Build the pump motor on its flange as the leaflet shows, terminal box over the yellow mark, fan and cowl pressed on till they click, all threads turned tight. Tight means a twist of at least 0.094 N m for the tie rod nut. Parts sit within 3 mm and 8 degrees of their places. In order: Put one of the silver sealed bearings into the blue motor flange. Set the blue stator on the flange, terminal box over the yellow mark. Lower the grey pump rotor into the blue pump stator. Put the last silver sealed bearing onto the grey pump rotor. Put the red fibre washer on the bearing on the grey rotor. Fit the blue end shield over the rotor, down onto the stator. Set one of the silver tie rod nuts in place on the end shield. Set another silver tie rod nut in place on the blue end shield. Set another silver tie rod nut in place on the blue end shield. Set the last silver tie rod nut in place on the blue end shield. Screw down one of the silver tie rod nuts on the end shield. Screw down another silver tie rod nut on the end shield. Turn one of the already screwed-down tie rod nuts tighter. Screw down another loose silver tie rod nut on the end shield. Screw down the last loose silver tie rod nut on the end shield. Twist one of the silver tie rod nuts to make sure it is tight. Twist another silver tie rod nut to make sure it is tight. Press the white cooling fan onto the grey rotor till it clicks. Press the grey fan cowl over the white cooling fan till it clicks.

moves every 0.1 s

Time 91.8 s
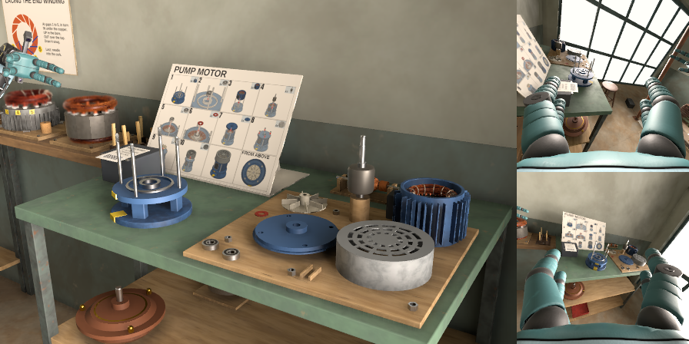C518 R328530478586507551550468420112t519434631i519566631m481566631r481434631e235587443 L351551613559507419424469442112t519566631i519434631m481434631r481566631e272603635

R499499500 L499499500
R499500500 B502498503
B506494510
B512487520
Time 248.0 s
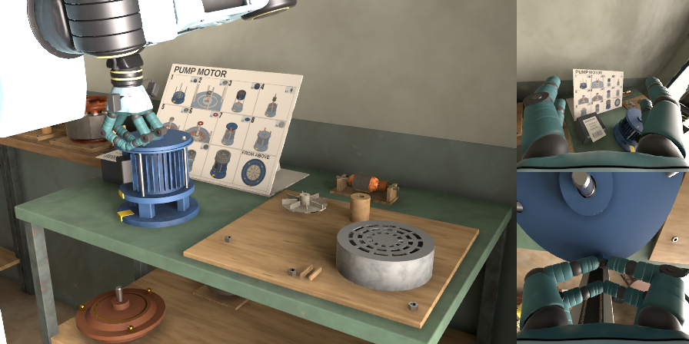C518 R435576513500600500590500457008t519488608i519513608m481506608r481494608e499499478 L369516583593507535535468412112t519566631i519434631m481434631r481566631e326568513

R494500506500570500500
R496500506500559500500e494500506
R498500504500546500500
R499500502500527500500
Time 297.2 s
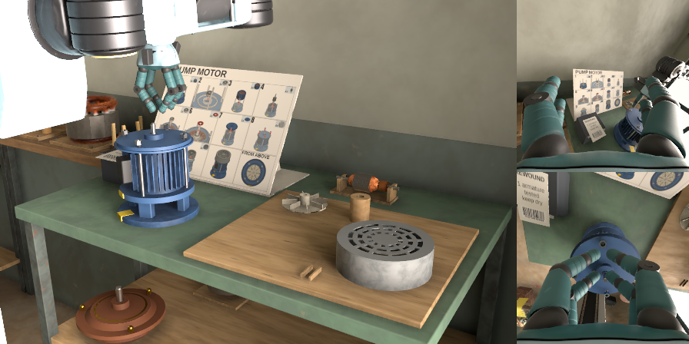C518 R446560545500600500598500478005t519490630i519511630m481510630r481489630e492504485 L369516583593507535535468412112t519566631i519434631m481434631r481566631e326568513

R512501500500426500500t500498501i500501501m500502501r500499501
R512503502500426500500
R510506504500426500500m500502501
R508508506500426500500t500499500i500501500
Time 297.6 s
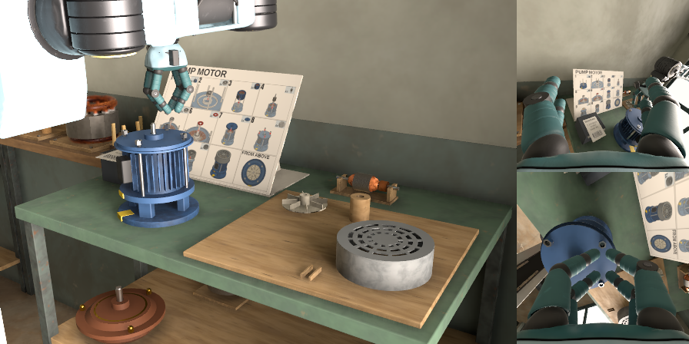C518 R449561546500600500578500562007t519489631i519512631m481512631r481489631e494505484 L369516583593507535535468412112t519566631i519434631m481434631r481566631e326568513

R507508508500428500500
R505508508500438500500
R503507506500450500500
R501505503500469500500
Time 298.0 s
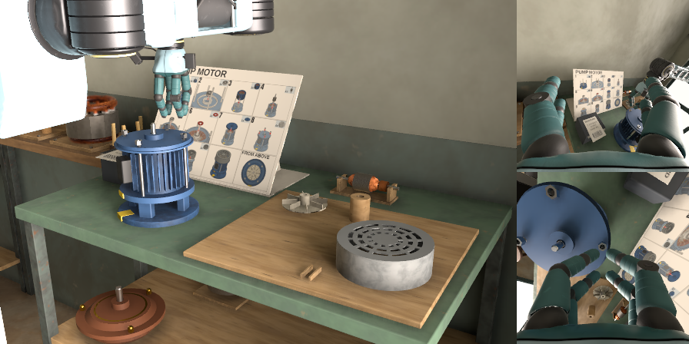C518 R451563549500600500519500598008t519488631i519512631m481512631r481488631e493507485 L369516583593507535535468412112t519566631i519434631m481434631r481566631e326568513

hold
hold
hold
hold
R500503498500499500500
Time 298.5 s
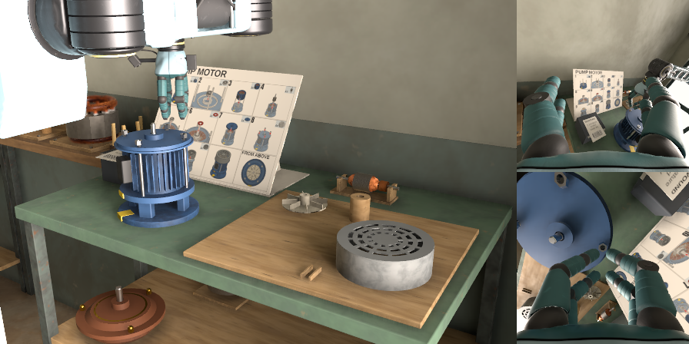C518 R451564550500600500500500600008t519488631i519512631m481512631r481488631e492507485 L369516583593507535535468412112t519566631i519434631m481434631r481566631e326568513

R499506498500498500500
R499509498500497500500
R500509499501497500500
R500508499501497500500
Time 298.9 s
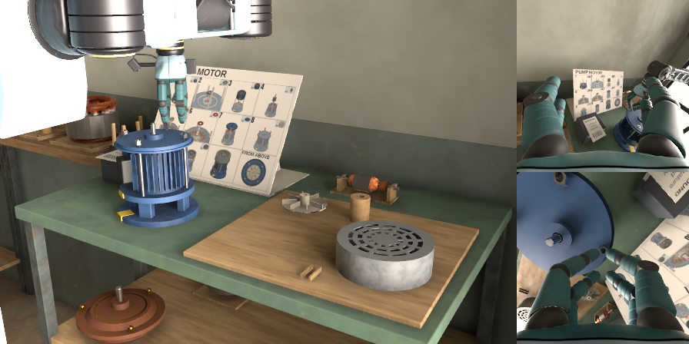C518 R451567550500600500497500600008t519488631i519512631m481512631r481488631e492508485 L369516583593507535535468412112t519566631i519434631m481434631r481566631e326568513

R501505499
R500503499500499500500
hold
R500500498
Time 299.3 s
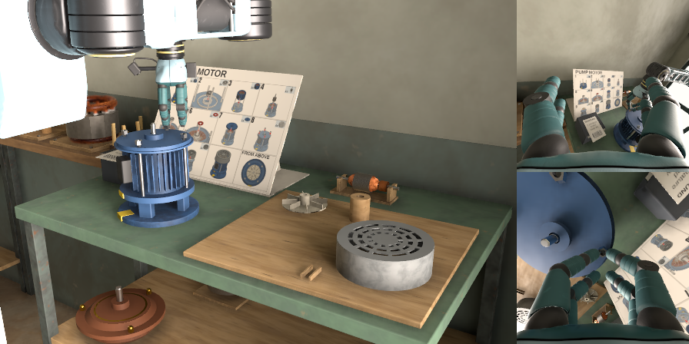C518 R451569550500600500495500600008t519488631i519512631m481512631r481488631e492509485 L369516583593507535535468412112t519566631i519434631m481434631r481566631e326568513

hold
hold
R501500498500502500500t500505500i500495500m500495500r500505500
R500500498500507500500
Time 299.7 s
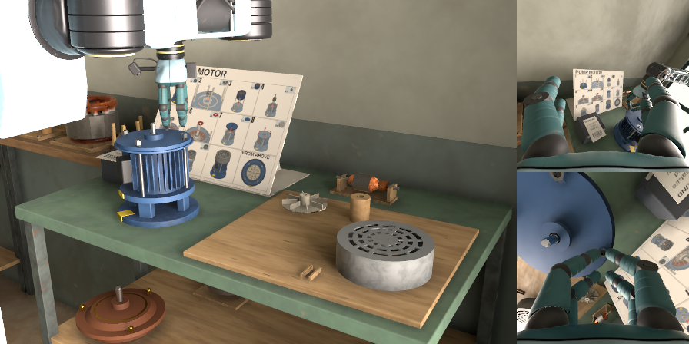C518 R451569550500600500496500600004t519490631i519511631m481510631r481490631e492509485 L369516583593507535535468412112t519566631i519434631m481434631r481566631e326568513

R500501496500517500500t500505500i500495500m500495500r500505500
R500502494500528500500t500501500i500499500
R499503491500544500500t500507497i500490496m500491496r500509496
R497504490500558500500t500512494i500482491m500483491r500517491
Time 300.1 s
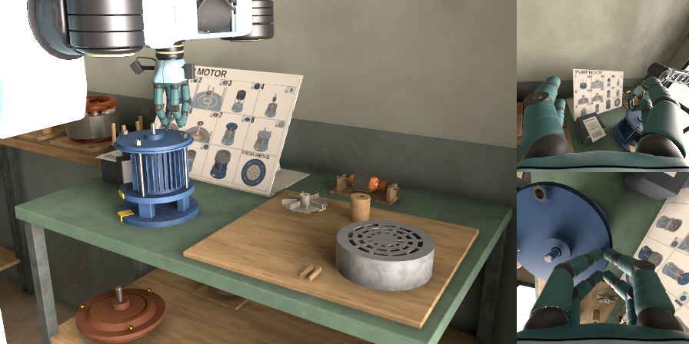C518 R451569548500600500533500594000t518494630i519507631m481506631r481494631e493509484 L369516583593507535535468412112t519566631i519434631m481434631r481566631e326568513

R495504489500568500500t500515492i500477487m500478487r500522487e502499499
R493503490500572500500t500514493i500478488m500479488
R491503492500573500500r500520488
R489503494499573500500
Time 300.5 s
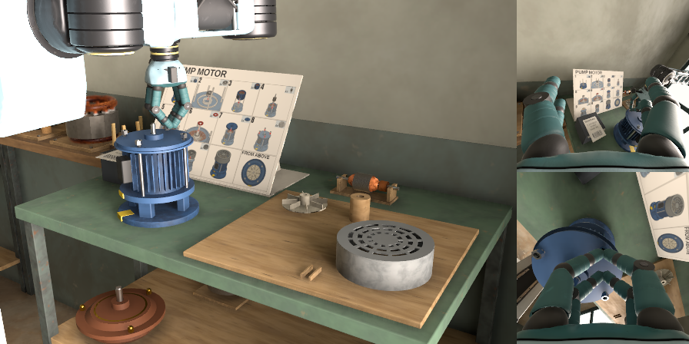C518 R448569546500600501593500537000t519494630i519507631m481505630r481495630e494509484 L369516583593507535535469412112t519566631i519434631m481434631r481566631e327568512

R489503496499573500500
R489503498499573500500
R489503501499573500500
R490503503499572500500
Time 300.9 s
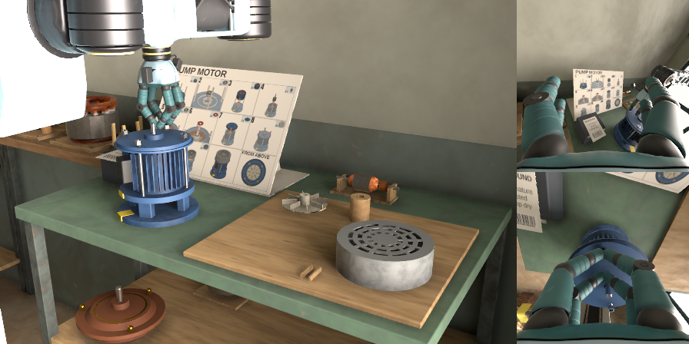C518 R444569546501600500588500453000t519494630i519507631m481505630r481495630e492509485 L369516583593507535535468412112t519566631i519434631m481434631r481566631e326568513

R491503505500572501500
R493503507500573501500
R495503508500573501500
R497503509500573500500
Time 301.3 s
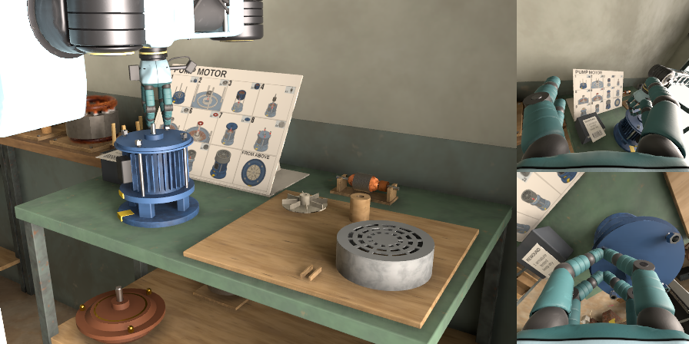C518 R442569549500600500521500402000t519494630i519507630m481505630r481495630e488510487 L369516583593507535535469412112t519566631i519434631m481434631r481566631e326568512

R499503509500572500500
R501503509500573501500
R504503508500573501500
R506503507500573501500
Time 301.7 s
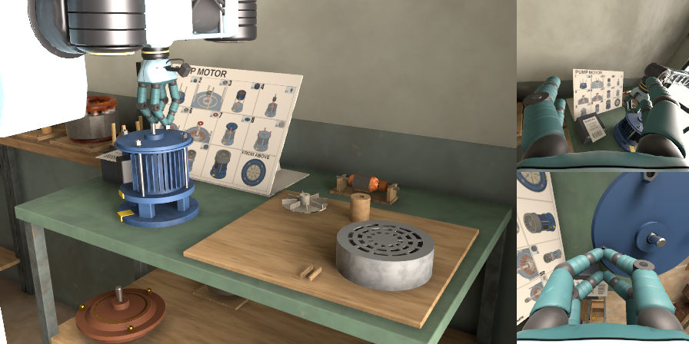C518 R443569553500600500439500421000t519494630i519507630m481505630r481495630e486510489 L369516583593507535535469412112t519566631i519434631m481434631r481566631e326568512

R508503505500573500500
R509503504501573500500
R510503501501573500500
R510503499501571501500
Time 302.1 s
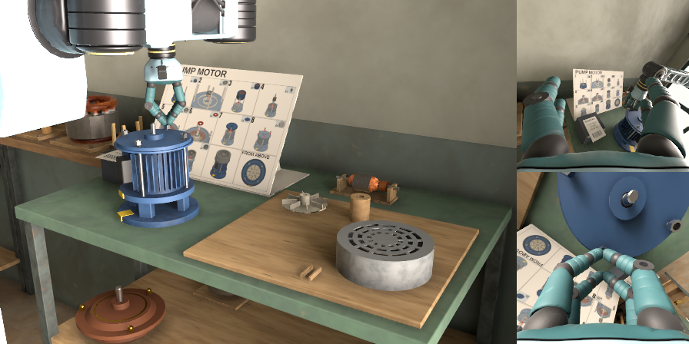C518 R446569554501600500400501496000t519494630i519506630m481505630r481495630e486510489 L369516583593507535535469412112t519566631i519434631m481434631r481566631e326568512

R509503498501562501500
R507503497500550501500
R504503497500531500500
hold
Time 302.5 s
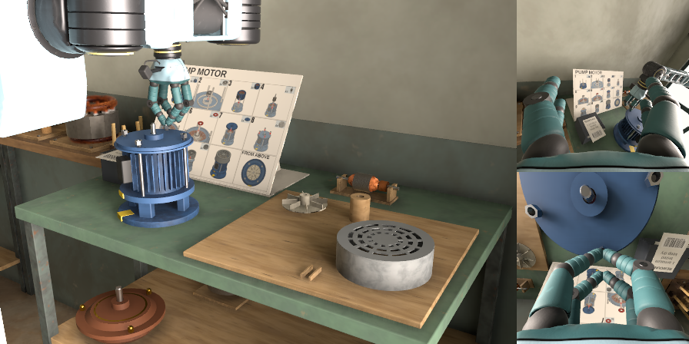C518 R449569554500600499412500548000t519494630i519506630m481505630r481495630e487511488 L369516583593507535535469412112t519566631i519434631m481434631r481566631e326568512

hold
hold
hold
R499502499501499500500t499512494i500481490m500482490r500518490
R499500499501496500500t499505497i500490495m500491495r500509495
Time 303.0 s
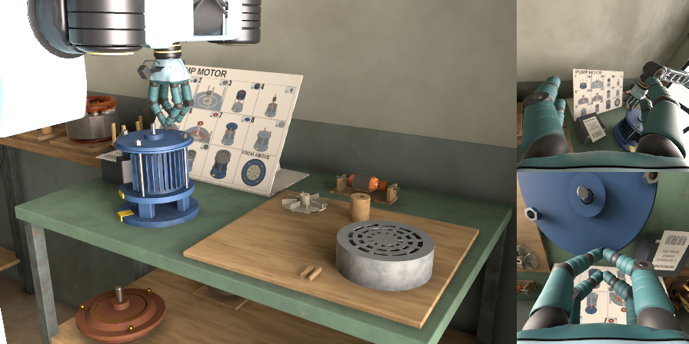C518 R449569554500600499413500549000t519494630i519506630m481506630r481495630e487511488 L369516583593507535535469412112t519566631i519434631m481434631r481566631e326568513

R498499500501491500500t500497500i500501500m500502500r500498500
R498497500500485500500t500495501i500505501m500506501r500494501
R496496500500476500500
R495496500500466500500
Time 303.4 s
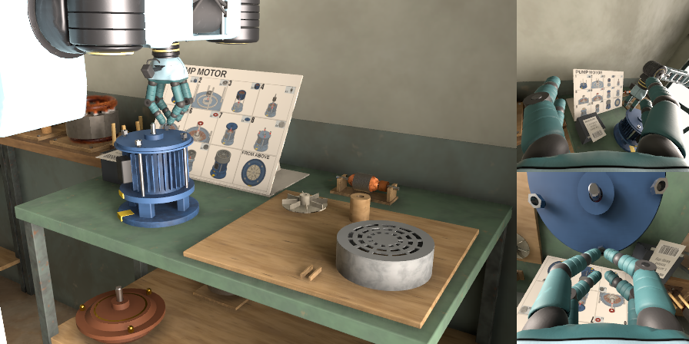C518 R448568554500600499405500530004t519489631i519510631m481511631r481490631e487511488 L369516583593507535535468412112t519566631i519434631m481434631r481566631e326568513

R492497499500452500500r500498500
R491498498500440500500
R490499496500433500500i500501500
R490499495500430501500
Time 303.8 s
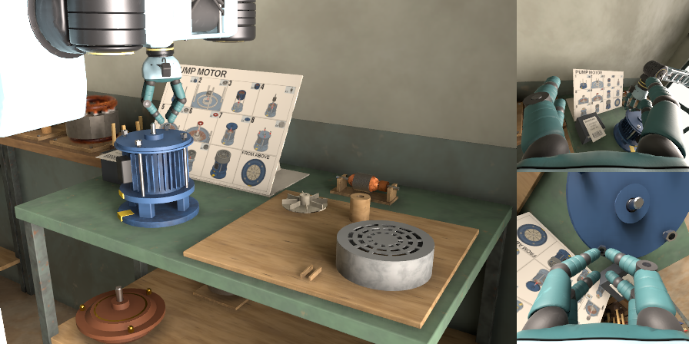C518 R444568554500600499408500461006t519489631i519511631m481512631r481489631e485510489 L369516583593507535535468412112t519566631i519434631m481434631r481566631e326568512

R491499492500429501500
R493499490500429500500
R495500489501429500500
R497500488500429500500
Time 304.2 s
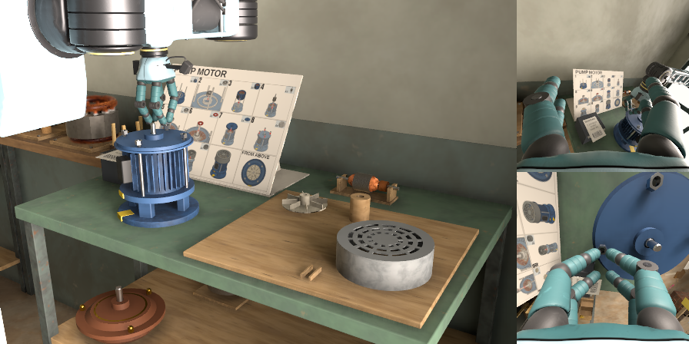C518 R442568551500600500470500405006t519489631i519512631m481512631r481489631e486510489 L369516583593507535535468412112t519566631i519434631m481434631r481566631e326568512

R499500488500429500500
R501499487500429500500
R504499488500429500500
R506499488499429500500
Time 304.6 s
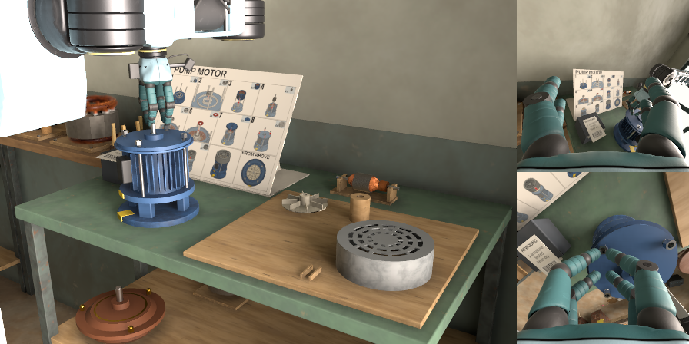C518 R442568547500600500552500415006t519489631i519512631m481512631r481489631e489509487 L369516583593507535535468412112t519566631i519434631m481434631r481566631e326568512

R508500490499429500500
R509500492499429500500
R511500494500429501500
R512499496500429501500
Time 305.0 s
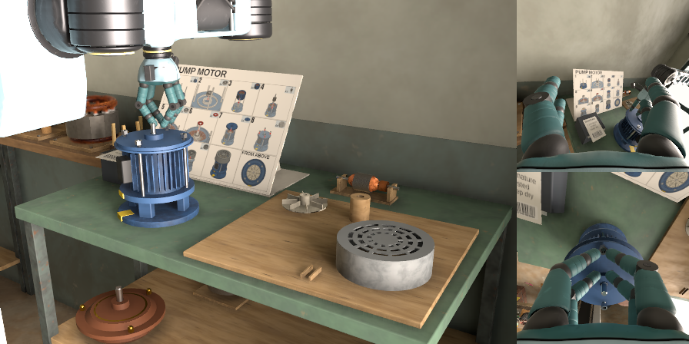C518 R446568545500600500599500483006t519489631i519512631m481512631r481489631e492509485 L369516583593507535535468412112t519566631i519434631m481434631r481566631e326568512

R512499499500429500500
R511500501500429500500
R510500504500429500500
R509500506500429500500
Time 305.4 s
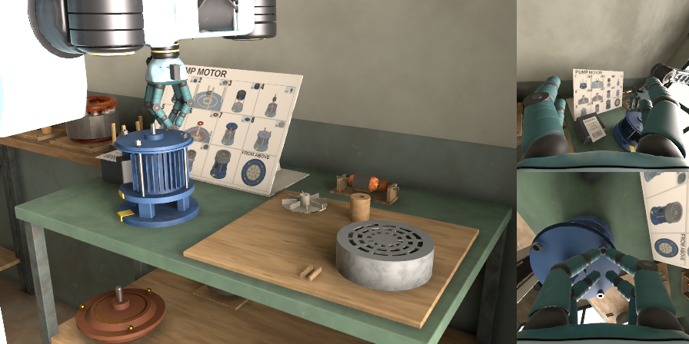C518 R449568546500600500577500564006t519489631i519512631m481512631r481489631e494509484 L369516583593507535535468412112t519566631i519434631m481434631r481566631e326568512

R507500507500429500500
R505501508500430500500
R503502507500439500500
R502503506500451500500
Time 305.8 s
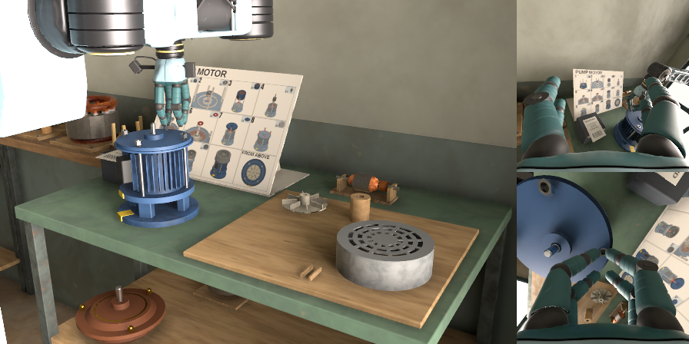C518 R451568549500600500509500600006t519489631i519512631m481512631r481489631e492509485 L369516583593507535535468412112t519566631i519434631m481434631r481566631e326568512

R501502504500470500500
R500501501500485500500
hold
hold
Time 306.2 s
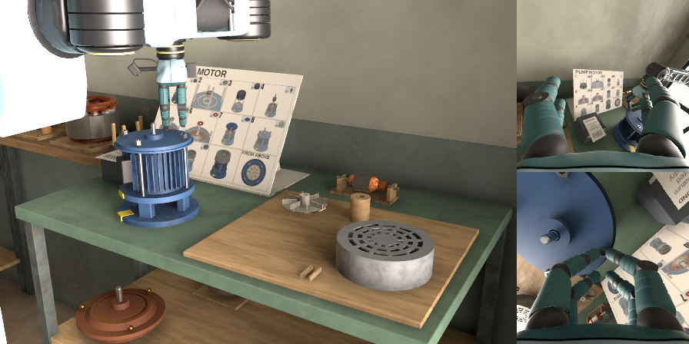C518 R451569550500600500489500599006t519489631i519512631m481512631r481489631e491509485 L369516583593507535535468412112t519566631i519434631m481434631r481566631e326568512

hold
R501500498501503500500t500505500i500495500m500494500r500505500
R501501497501508500500
R501501496500517500500t500501500i500497500m500494500r500505500
R500502494500528500500t500502499i500497499m500498499r500501499
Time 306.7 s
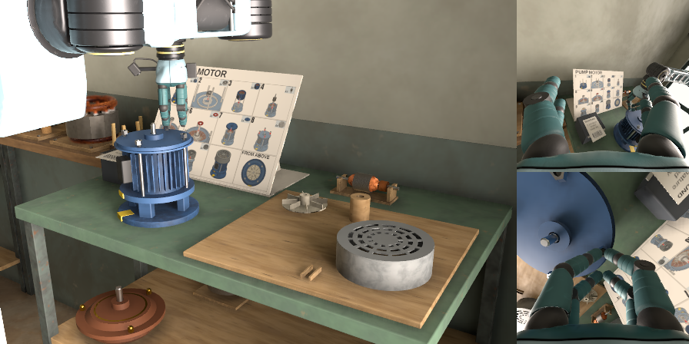C518 R451569550500600500498500600001t519492632i519509632m481507632r481492631e492509485 L369516583593507535535469412112t519566631i519434631m481434631r481566631e326568512

R498503492500545500500t500508497i500489495m500490495r500509496
R497503489500559500500t500513494i500481491m500482490r500517491
R495504489500569500500t500515493i500478488m500478488r500522488
R493504489500572500500
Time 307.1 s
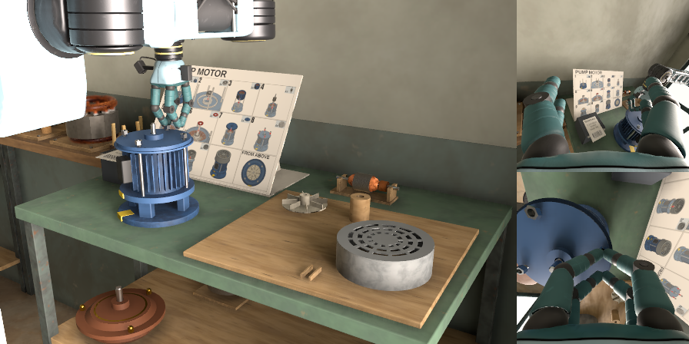C518 R450569547500600501556500583000t519494631i519507631m481505630r481494630e494509484 L369516583593507535535468412112t519566631i519434631m481434631r481566631e326568512

R491504491499574500500m500480488
R490504493499574500500
R489504496499574500500
R488504498499573500500
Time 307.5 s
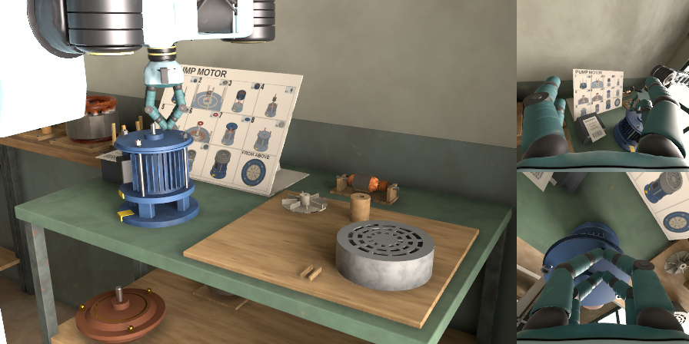C518 R447569545500600501600500509000t519494631i519507631m481505630r481494630e493510484 L369516583593507535535468412112t519566631i519434631m481434631r481566631e327568512

R489504501499573500500
R489504503499573500500
R491504505500574500500
R492504507500574501500
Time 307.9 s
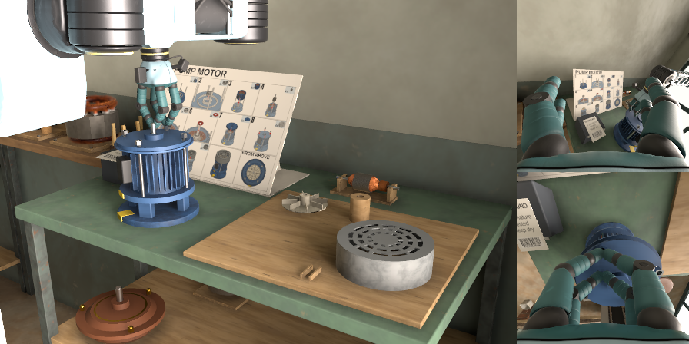C518 R443569547501600500571500430000t519494631i519507631m481505630r481494630e490511486 L369516583593507535535468412112t519566631i519434631m481434631r481566631e326568513

R494504508500574501500
R497503509500574501500
R499504509500573501500
R501504509500573501500e493500504
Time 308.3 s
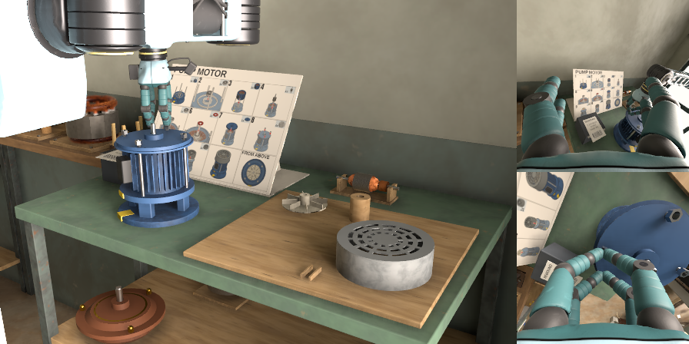C518 R442569550501600500502500400000t520494631i519507630m481505630r481494630e487511488 L369516583593507535535468412112t519566631i519434631m481434631r481566631e326568513

R504504509500573501500
R506504508500574501500
R508504506500574501500
R509504504500574500500
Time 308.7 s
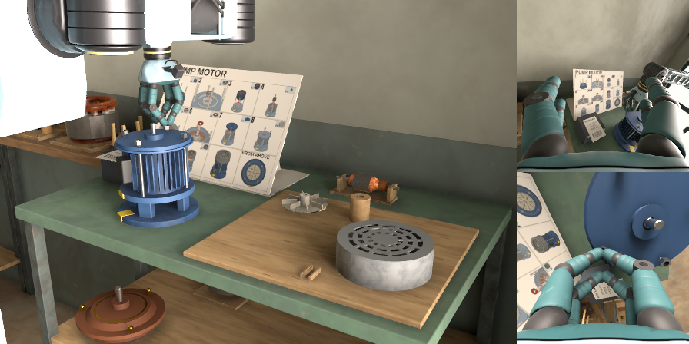C518 R444569554500600499418500443000t520494631i519507630m481505630r481494630e485511489 L369516583593507535535469412112t519566631i519434631m481434631r481566631e327568512

R510504502501574500500
R510504500501572500500
R509503498501563500500
R507504497501550500500
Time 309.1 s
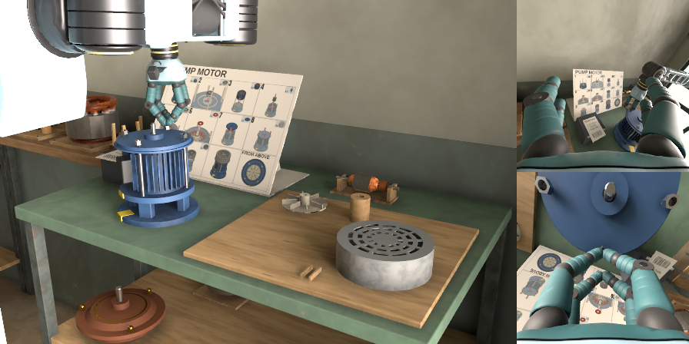C518 R448569554500600499403500524000t520494631i519506630m481505630r481494630e486511489 L369516583593507535535469412112t519566631i519434631m481434631r481566631e327568512

R504504497501531500500
hold
hold
R500504499500502500500
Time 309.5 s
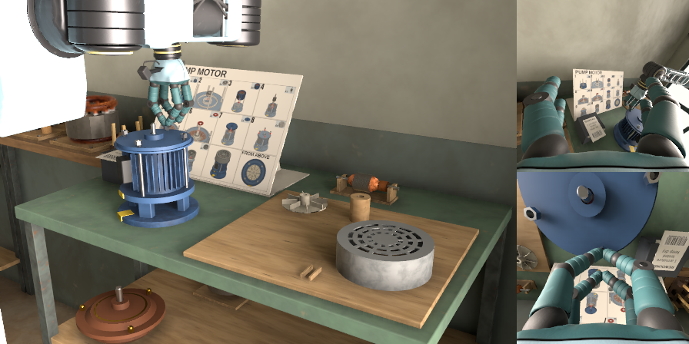C518 R449569554500600500413500549000t520494631i519506630m481505630r481494630e487512488 L369516583593507535535469412112t519566631i519434631m481434631r481566631e327568512

hold
hold
R499502499501498500500t499514493r500520489
R499501500501495500500t499509495i500485492m500486492r500514492
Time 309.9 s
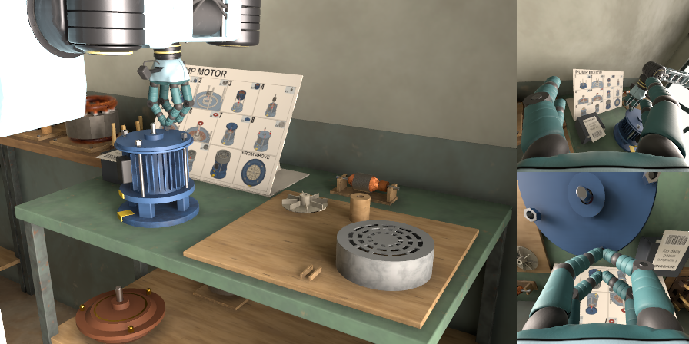C518 R449569554500600499413500549000t520494631i519506630m481505630r481494630e487512488 L369516583593507535535469412112t519566631i519434631m481434631r481566631e327568512

R498499500501491500500t499501499i500496498m500498498r500503498
R497497500501486500500t499495500i500504500m500506500r500495500
R496496500501476500500t499495501i500505501m500506501r500495501
R495496500500466500500i500505501
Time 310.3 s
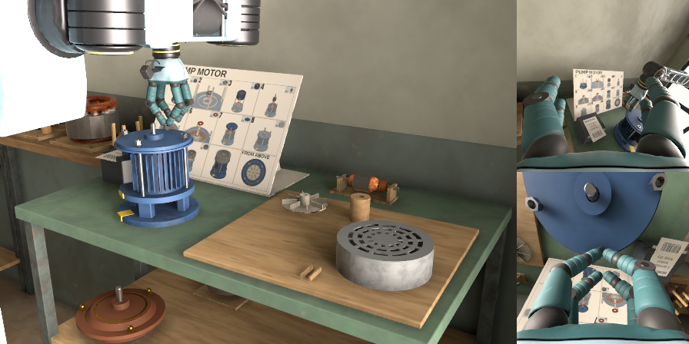C518 R448569554500600500406500535002t519490631i519509630m481509631r481491630e487511488 L369516583593507535535468412112t519566631i519434631m481434631r481566631e326568512

R493497499500452500500
R491498498500440500500
R489499496500432500500m500501500
R490499494500430500500
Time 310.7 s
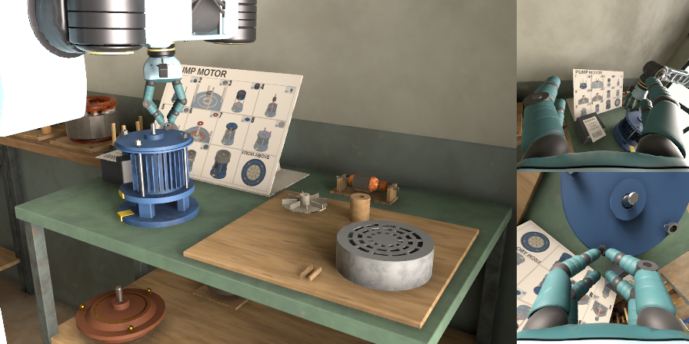C518 R445568554500600500402500481006t518489631i519511631m481511631r481489631e486511489 L369516583593507535535468412112t519566631i519434631m481434631r481566631e326568512

R491500492500429500500
R493500491500429500500
R495500489500429500500
R497499488500429500500
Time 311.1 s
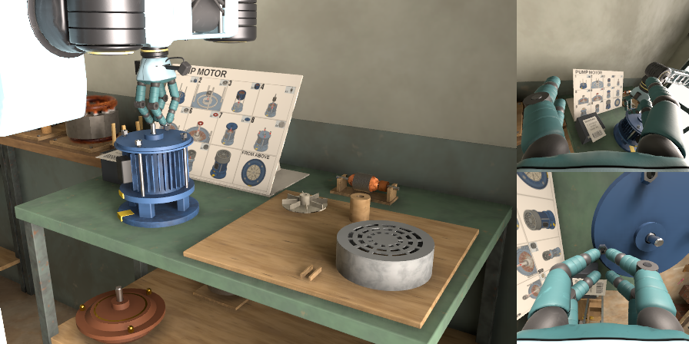C518 R442568552500600500460500408006t518489631i519511631m481512631r481489631e486510489 L369516583593507535535468412112t519566631i519434631m481434631r481566631e327568512

R499499487500429500500
R501499487500429500500
R504500488499429500500
R506500489499429500500
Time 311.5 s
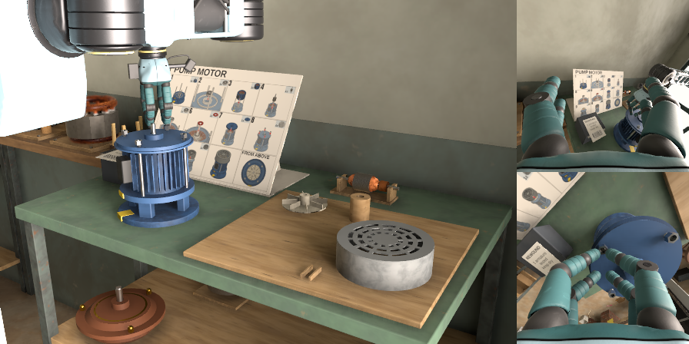C518 R442568548500600500543500410006t518489631i519511631m481512631r481489631e489510487 L369516583593507535535468412112t519566631i519434631m481434631r481566631e327568512

R508500490499429500500
R510499492500429500500
R511499494500429501500
R512499497500429501500
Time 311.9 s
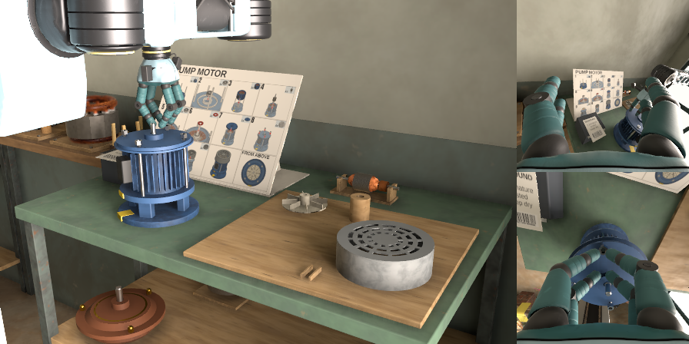C518 R445568545500600500596500473006t518489631i519511631m481512631r481489631e492509485 L369516583593507535535468412112t519566631i519434631m481434631r481566631e327568512

R511500499500429500500
R511500501500429500500
R510500503500429500500
R509500505500429500500
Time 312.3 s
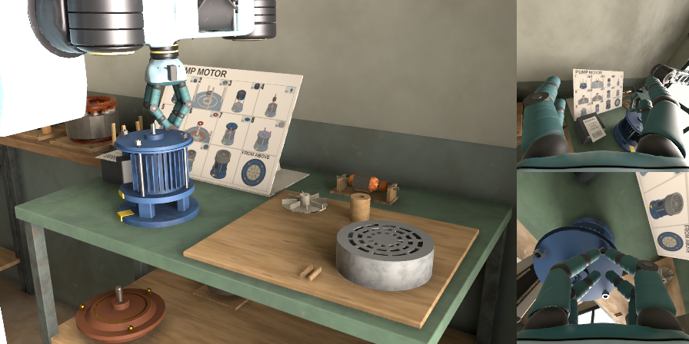C518 R449568546500600500583500555006t518489631i519511631m481512631r481489631e494509484 L369516583593507535535468412112t519566631i519434631m481434631r481566631e327568512

R507500507500429500500
R505501509500430500500
R503502508500439500500
R502503506500451500500
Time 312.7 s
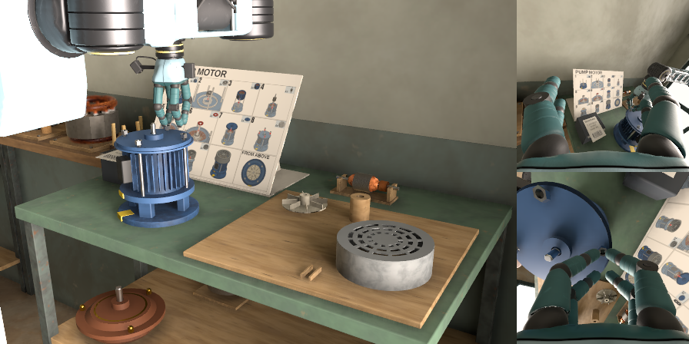C518 R451568549500600500516500599006t518489631i519511631m481512631r481489631e492509485 L369516583593507535535468412112t519566631i519434631m481434631r481566631e327568512

R501502503500470500500
R500501501500485500500
hold
hold
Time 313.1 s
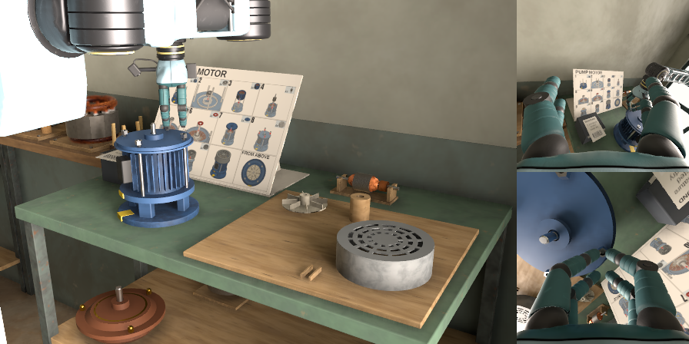C518 R451569550500600499489500599006t518489631i519511631m481512631r481489631e491509485 L369516583593507535535468412112t519566631i519434631m481434631r481566631e327568512

hold
R501500498501503500500t500505500i500495500m500495500r500505500
R501501497501508500500
R501501495500517500500t500500499i500495500m500494500r500505500
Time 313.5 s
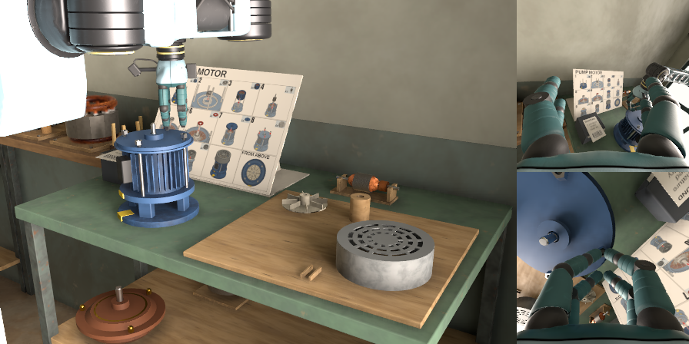C518 R451569550500600500494500600001t518491632i519509632m481508631r481493631e492509485 L369516583593507535535468412112t519566631i519434631m481434631r481566631e327568512

R500502494500528500500t500504498i500495498m500495498r500504498
R499503492500545500500t500510496i500487494m500488494r500512494
R497504489500559500500t500515494i500480489m500481489r500520489
R495504488500569500500t500515493i500479488m500479488r500521488
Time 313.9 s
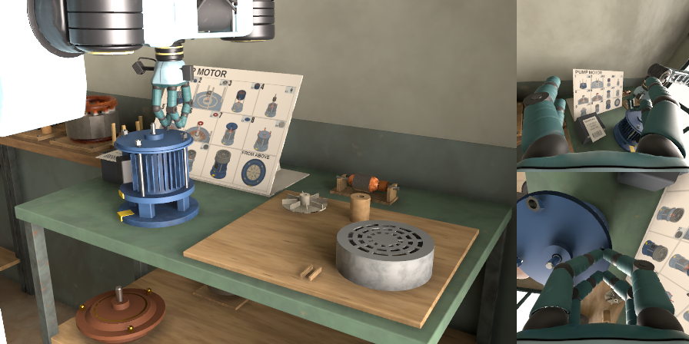C518 R450569548500600501547500588000t518494630i519507631m481505630r481495630e493509484 L369516583593507535535469412112t519566631i519434631m481434631r481566631e327568512

R493504490500573500500
R491504492499574500500
R490504493499574500500
R489504496499573500500
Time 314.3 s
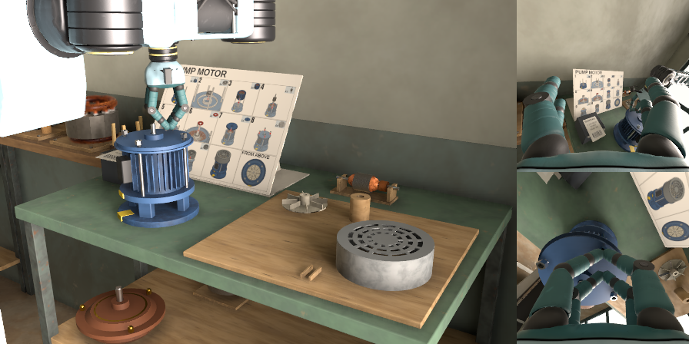C518 R447569545500600501598500520000t519494630i519507631m481505630r481495630e494510484 L369516583593507535535468412112t519566631i519434631m481434631r481566631e327568512

R488504498499573500500
R489504501499573500500
R489504503499574500500
R490504505499574500500
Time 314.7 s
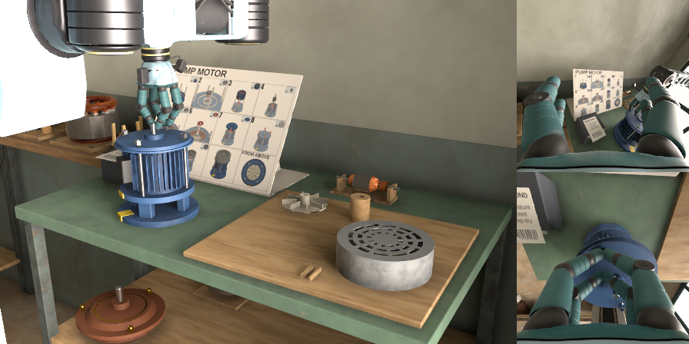C518 R444569546501600500578500438000t519494630i519507631m481505630r481495630e491511486 L369516583593507535535469412112t519566631i519434631m481434631r481566631e327568512

R492504507500574501500
R494504508500574501500
R497504509500574501500
R499504510500573501500
